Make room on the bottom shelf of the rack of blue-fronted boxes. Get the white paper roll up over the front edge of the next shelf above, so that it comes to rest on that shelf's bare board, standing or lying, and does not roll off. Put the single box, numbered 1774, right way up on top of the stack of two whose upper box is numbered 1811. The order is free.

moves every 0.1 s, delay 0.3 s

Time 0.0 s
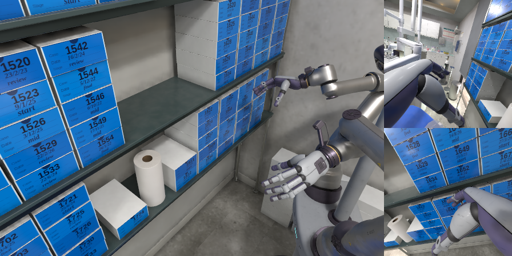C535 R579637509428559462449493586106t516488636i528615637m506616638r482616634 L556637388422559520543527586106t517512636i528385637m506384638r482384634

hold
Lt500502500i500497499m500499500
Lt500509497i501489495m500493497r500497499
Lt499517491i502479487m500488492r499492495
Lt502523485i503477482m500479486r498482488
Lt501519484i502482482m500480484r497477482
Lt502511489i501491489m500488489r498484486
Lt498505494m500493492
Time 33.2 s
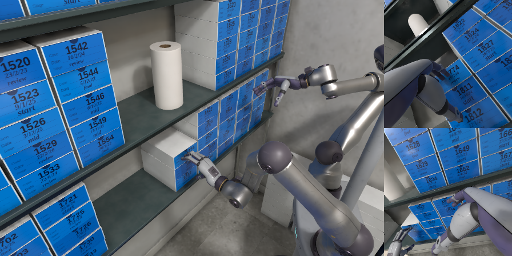C535 R579637509428559462449493586106t516488636i528615637m505616638r482616634 L500697464437552557539585465097t517505637i528391637m505391638r483391634

L523485479490499489500
L520487483492500490500
L515491488494500493500
L508494493496500496500
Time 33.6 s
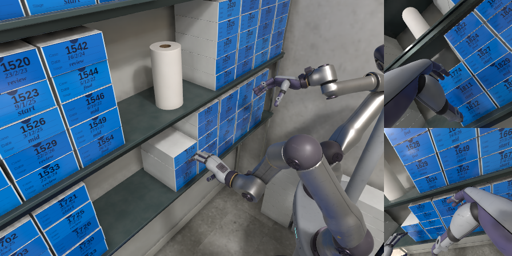C535 R579637509428559462449493586106t516488636i528615637m505616638r482616634 L510691455446569548551573454098t517505637i528391637m505391638r483391634

L503498497
hold
L500500500
hold
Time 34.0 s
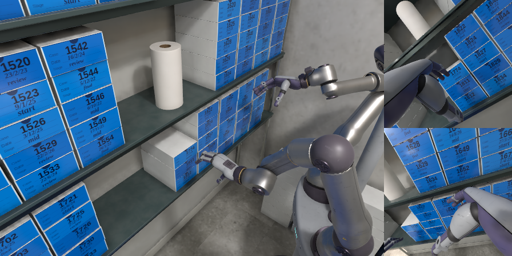C535 R579637509428559462449493586106t516488636i528615637m505616638r482616634 L517687449453578541559562448098t517505637i528391637m506391638r483391634

hold
hold
hold
hold
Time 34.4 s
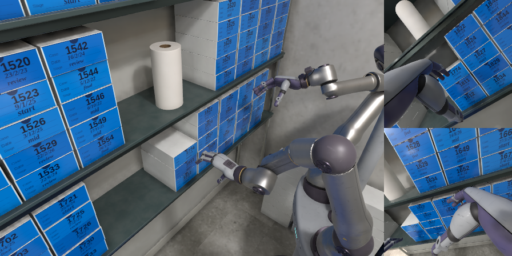C535 R579637509428559462449493586106t516488636i528615637m506616638r482616634 L517687449454579541559562448098t517505637i528391637m506391638r483391634

hold
hold
hold
hold
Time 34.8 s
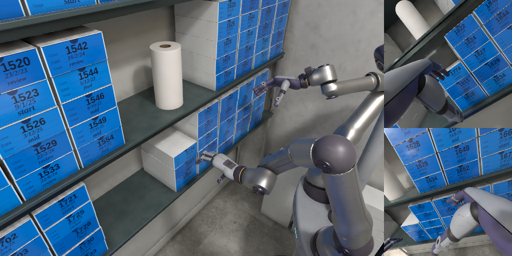C535 R579637509428559463449493586106t516488636i528615637m506616638r482616634 L517687449454579541559562448098t517505637i528391637m505391638r483391634

done
